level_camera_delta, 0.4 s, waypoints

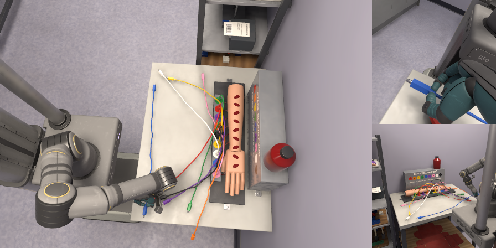R -155 1021 60, 12 90 -41, -96 21 18, 0, tips 15 31 90, 16 47 91, 5 37 56. Base. Camera 1901, -1 94 35, 100 1 0

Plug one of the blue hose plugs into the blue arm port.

R595417544525556447500t501510496i501491495m500500497 B500500500
